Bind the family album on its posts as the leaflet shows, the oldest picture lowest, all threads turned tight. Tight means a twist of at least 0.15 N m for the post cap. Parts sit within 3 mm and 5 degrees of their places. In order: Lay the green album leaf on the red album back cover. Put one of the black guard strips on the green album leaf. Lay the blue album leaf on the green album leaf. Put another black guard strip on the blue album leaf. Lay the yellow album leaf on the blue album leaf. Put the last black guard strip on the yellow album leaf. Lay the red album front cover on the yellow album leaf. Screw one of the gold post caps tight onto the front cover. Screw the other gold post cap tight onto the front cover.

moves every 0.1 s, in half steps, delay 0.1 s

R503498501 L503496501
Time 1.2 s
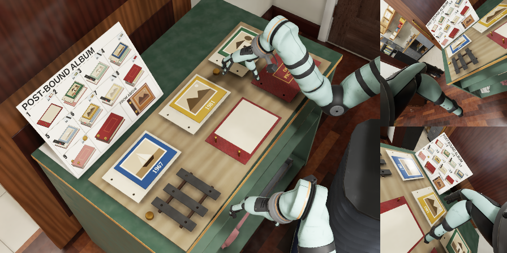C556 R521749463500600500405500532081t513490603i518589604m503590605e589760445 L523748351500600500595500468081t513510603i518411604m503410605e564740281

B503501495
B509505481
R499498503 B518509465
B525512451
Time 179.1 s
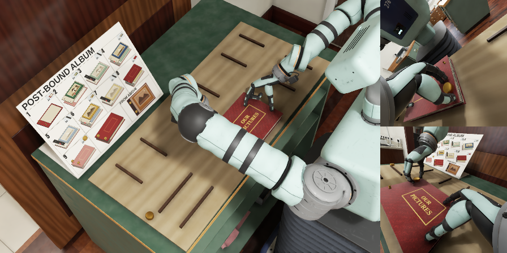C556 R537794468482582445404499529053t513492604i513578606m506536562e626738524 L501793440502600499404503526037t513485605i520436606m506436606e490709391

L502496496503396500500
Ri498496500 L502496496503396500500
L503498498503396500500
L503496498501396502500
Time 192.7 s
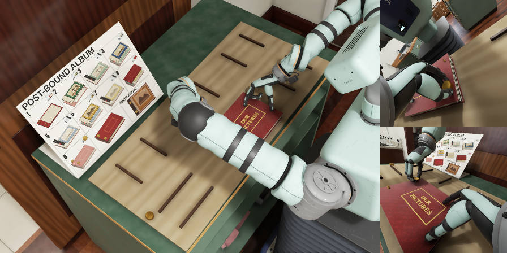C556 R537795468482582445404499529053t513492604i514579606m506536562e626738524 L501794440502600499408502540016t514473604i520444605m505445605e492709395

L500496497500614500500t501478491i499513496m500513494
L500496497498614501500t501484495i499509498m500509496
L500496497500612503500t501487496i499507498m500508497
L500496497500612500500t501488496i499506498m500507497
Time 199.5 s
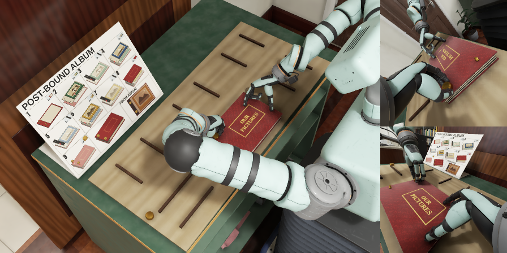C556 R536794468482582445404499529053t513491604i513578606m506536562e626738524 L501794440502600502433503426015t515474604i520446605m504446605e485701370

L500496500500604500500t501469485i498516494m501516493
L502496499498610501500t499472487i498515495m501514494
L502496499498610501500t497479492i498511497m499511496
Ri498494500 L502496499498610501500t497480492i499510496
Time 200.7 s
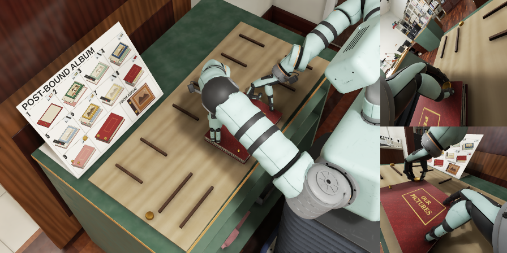C556 R537794468482582445404499529053t513491604i513578606m506536562e626738524 L501794441500600497506503600015t517474604i520446605m505447605e505705409

L500494497500588500500
L502494499500542500500t492478491m500511495
hold
L500494497t490479491m500510495
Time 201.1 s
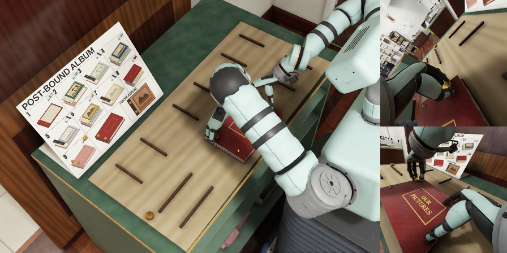C556 R537794468482582445404499529053t513491604i513578606m506536562e626738524 L501794441499600498553502585015t519474604i520446605m505447605e511699410

hold
Lt489480492i499510497m500509496
L500488497
Ri498494500 L500480497
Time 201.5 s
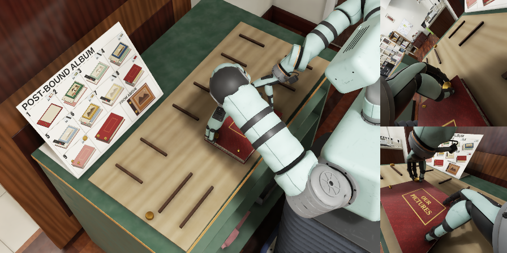C556 R536794468482582445404499529053t513491604i513578606m506536562e626738524 L501794441499600498553502585015t518474604i520446605m505447605e511698410

L500476497
L500478497t489480492i499509497
L500478497t489481492i499508497m500508496
L499484496t490481492
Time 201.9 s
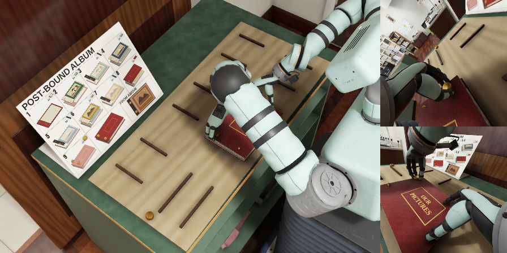C556 R537794469481582445404498529053t513491604i513577606m506536562e627738524 L501791441499600497553503585016t515476605i520447605m505447605e511696410

Ri497494501 Li499507498
hold
Lt492478491
Ri497495500 L499496496t495489497i500503499m500505498
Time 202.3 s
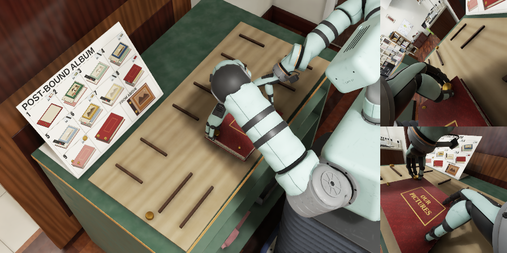C556 R537794469481582445405498530052t513491604i513576607m506536562e627738524 L501790441499600498553503585017t514477605i520448605m505447605e511696409

Lt501500500i500500499m500501500
Ri497496500 Lt500501500i500499500m500499500
Ri497497500 L502494496t501503500i500498500m500498500
Lt500508500i500491501m500491500
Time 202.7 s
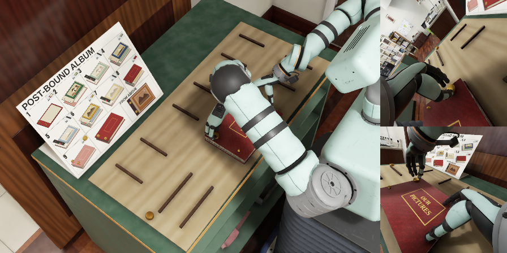C556 R537794469482582445404498530052t513491604i512576607m506536562e626738524 L501790440499600498553502585017t514476604i520447604m505447605e511695409

Ri498498500 Lt499509500i500490501m500490500
hold
Ri499499500 Li500495500
Li500498500
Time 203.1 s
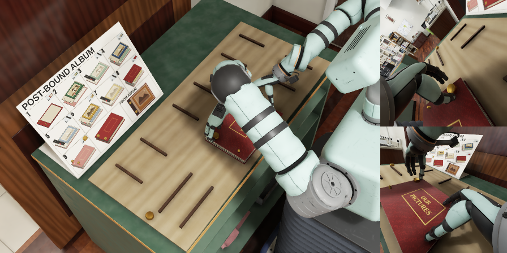C556 R537794468482582445404498530052t513491604i512576607m506536562e626738524 L501790440499600498554502584035t513485604i520438605m505437605e511695409

Ri499500500
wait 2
Ri499501499 L499498498
hold
L499496498501490502500
L500494497501476502500
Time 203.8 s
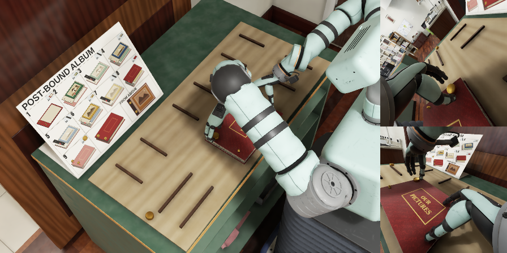C556 R537794469482582445405499530053t513491604i513577606m506536562e626738524 L501790441499600498553503585037t513486604i520436605m505436605e511696409

L500496497500458500500
L499498498500438500500
Ri499500500 L498498497500426500500
Ri499499500 L498498497500422500500
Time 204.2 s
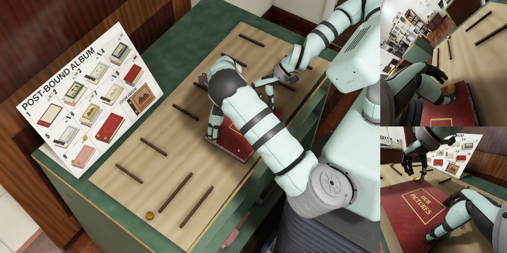C556 R537794469482582445405499530053t513491604i513577606m506536562e626738524 L501789441499600497517503599037t513486604i520436605m505436605e509699409

L499500498500422500500
Ri499498500 L500500497502422499500
Ri499498501 L499500496502440499500
L498500497500472500500
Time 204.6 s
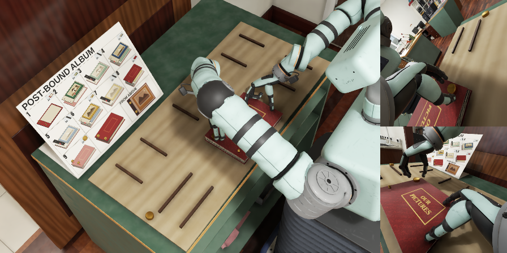C556 R537794469482582445405499530052t513491604i513577606m506536562e626738524 L501790441501600498459502591037t513486604i520436605m505436605e502705406

Ri499498501
hold
hold
Ri498499500
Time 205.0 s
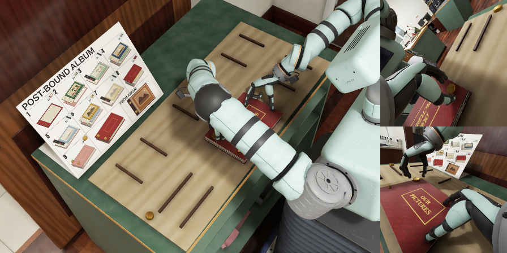C556 R537794469482582445405499530052t513491604i513576607m506536562e627738524 L501790441501600497453503588037t513486604i520436605m505436605e501706405

L499498496
Ri498500499 L499498496
Ri499501499 L499498496
hold
Ri499501499
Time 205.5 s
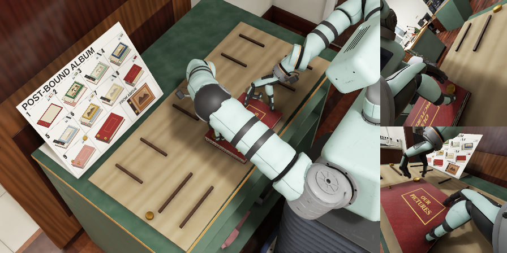C556 R537794469482582445405499530052t513491604i513577606m506536562e626738524 L501790440501600498453503588037t513486604i520436605m505436605e501706405

hold
Ri498501500
Ri498500500
Ri499499501 L500502497
L500504497
Ri499498500 L500508497
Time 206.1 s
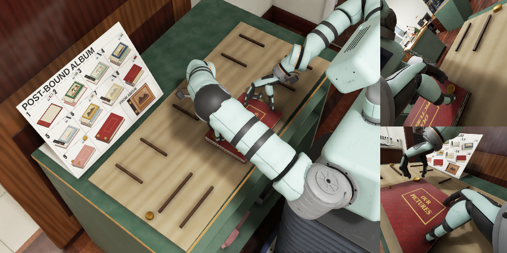C556 R537794469482582445405499530053t513491604i513577606m506536562e626738524 L501790440501600498453503588037t513486604i520436605m505436605e501706405

L500512497
L500512497
L500508497
L500504497
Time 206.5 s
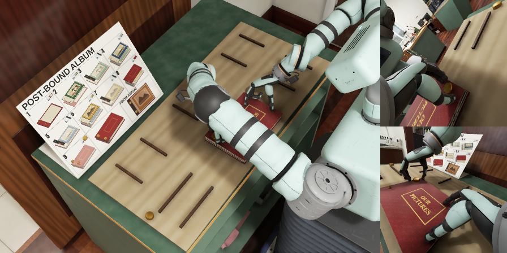C556 R537794469482582445405499530052t513491604i513576606m506536562e626738524 L501793440501600497453503588037t513486604i520436605m505436605e500708405

hold
Ri499498501
Ri499497501
hold
Lt500498500i500502500m500502500
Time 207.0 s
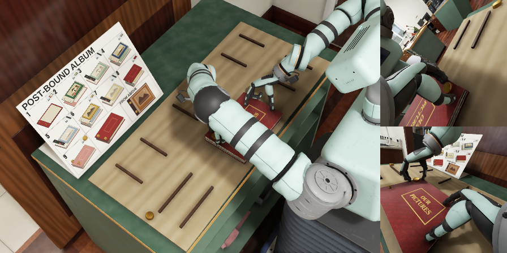C556 R537794469482582445405499530052t513491604i513576607m506536562e626738524 L501794440501600497453503588037t513486604i520436605m505436605e500709405

Lt500492500i500507500m500508500
Ri498498500 Lt500488500i500512500m500512500
Lt500491499i499504500m500504499
Ri498499500 Lt500501500i500501500m500501500
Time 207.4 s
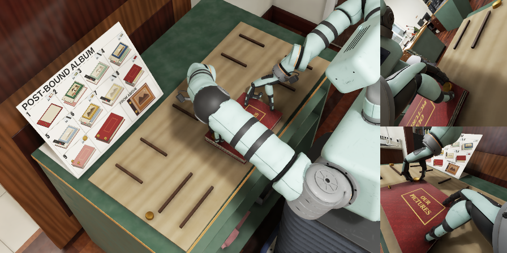C556 R537794469482582445405499530052t513491604i513576607m506536562e626738524 L501794440501600497453503588021t513478605i520444605m505444606e500709405

Lt500502500i500503500m500501500
Ri499500500 Lt501484495i499510497m500509497
Lt503468487i498517494m499516493
Ri499500499 Lt505460479i497520491m499520490
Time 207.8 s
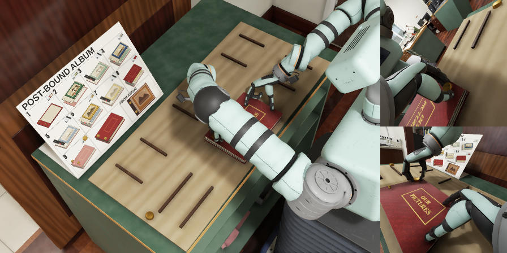C556 R537794469482582445405499530052t513491604i513577607m506536562e626738524 L501794440501600498453503588018t513477604i520447605m506446605e500709405

Ri498501499 Lt505462480m499519490
Lt505464481i496519492m501520490
Lt504467483m504515492
Lt503471486i497516494m505512494
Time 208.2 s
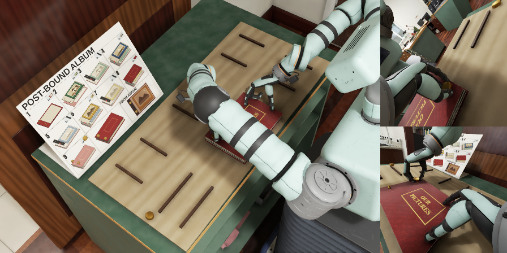C556 R537794469482582445405499530052t513491604i513577606m506536562e626738524 L501794440501600498453502588013t513474604i519446605m500450604e500709405

Lt502475489i500516495m505511495
Ri498500500 L500496497500502500500t500482493i501512496m505508496e506498505
Ri498499500 L499496496500516500500t497490497i499508498m503504498e512494509
Ri498498500 L498496497500536500500t495496499i499505498m502501499
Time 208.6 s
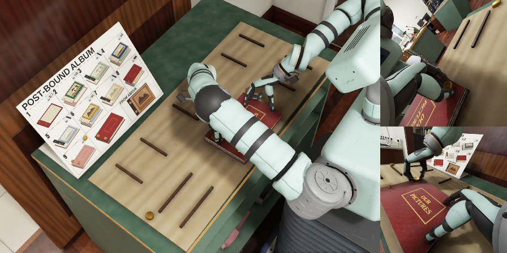C556 R537794468482582445404499529053t513491604i514578606m506536562e626738524 L501794440501600498455503589015t516475604i521446606m503449605e501709406

L496496495500550500500t494494498i498506498
L496496495500558500500t494489497i498510497m501503499
Rt499501500i497497500 L499496496500542500500t497483495i498512497m501505498
Lt499478492i498514495m500509496
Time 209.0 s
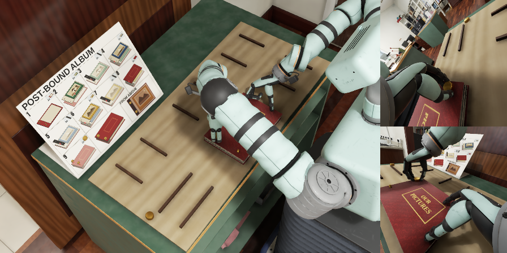C556 R537795468482582445404499529053t513491604i514578606m506536562e626738524 L501794440501600497490503599017t513477604i520446605m505448605e505706409

Ri497496500 Lt500474489i498515494m500510495
Ri497495501 L499496498t500476491i498514495m500508496
Lt499477491
Ri498495501 L499496498500510500500t499479492m500507497
L500496497500532500500t499481493i498512496m500506497
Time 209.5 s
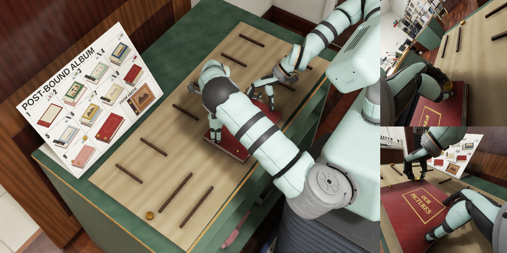C556 R537794468482582445404499529052t513492604i513577607m506536562e626738524 L501794440501600497493503600016t513476604i520446605m505449605e505705409

L500496497500540500500t498483494i498511496
L500496497500524500500m500504498
Ri497497500 Lt495484495
Li498513496
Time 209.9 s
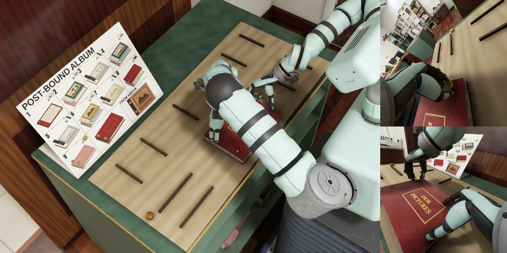C556 R537794468482582445404499529052t513492604i513577607m506536562e626738524 L501794440500600497514503599016t515476604i520445605m505450604e507703410

Rt499501500 Lt495482494
Ri497498500 L499496498500504500500m500504498
Rt500502500 L499496498500524500500t495481493i499514495
Ri497499499 L499496498500552500500t494481493
Rt500503500 L500496497500566500500
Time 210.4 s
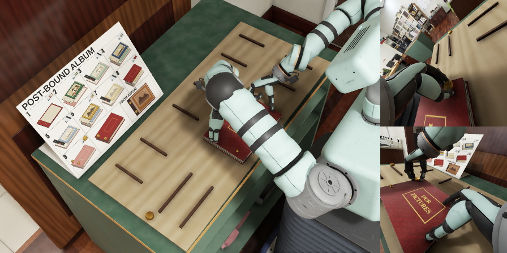C556 R537794468482582445404499529052t513492604i513578607m506536562e626738524 L501794440500600498521502598016t515476604i519445606m505450604e508702410

Rt499503500i497499499 L500496497500568500500
Ri497498500 L500496497500546500500i498515495m500507497
Rt499502500 L502496499500518500500t507491497i498511497m500503499
Rt499502500i499496501 Lt506497500m500503499
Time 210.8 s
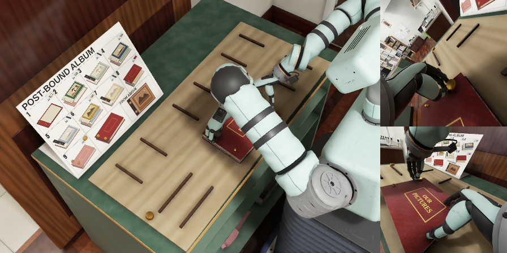C556 R537794468482582445404499529051t513495604i512580605m506536562e626738524 L501794440498600498561503579000t507462599i520448605m505453603e511697410

Lt506499501i499508498m499502500
Ri500496501 Lt504502502i500507498
L500494503t504506503i500505499m500500501
L500488503t503507503i500504499m500499501
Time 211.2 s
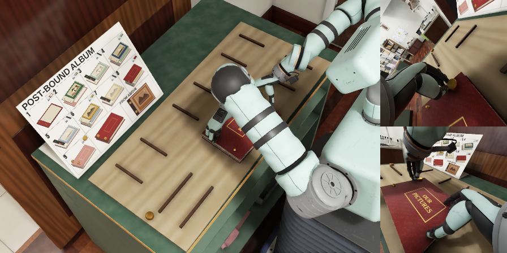C556 R537794468482582445405499530049t513496604i512579606m506536562e626738524 L501794440499600498563503578000t510462601i520449605m505453604e511697410

L501482502t503508503
Ri500496500 L500480500i499503499
L502484499t501505502i500499500m500496501
Ri500496500 Lt500504501
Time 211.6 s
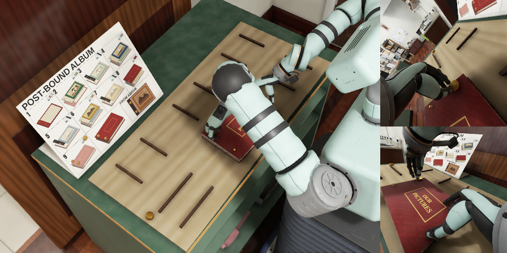C556 R537794469482582445405499530049t514496604i513579606m506536562e626738524 L501791440498600498562503578005t513470604i520451605m505452605e512695409

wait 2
Ri500495501
Ri500494501
Rt499501500
Rt500501500i500493501
hold
Rt501500500
Rt501500500i500493501
Rt502500500
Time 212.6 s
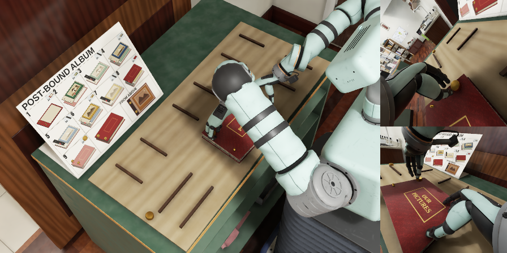C556 R537794469482582446405499530048t515496604i513578606m506536562e626738524 L501790440498600498562503578012t513473604i520449605m505449605e512694409

Rt498496501
hold
Rt497497500
Rt498499500i499494501
Rt499499500
hold
Lt500501500i500498500m500498500
Ri499495500 Lt500507500i500493500m500493500
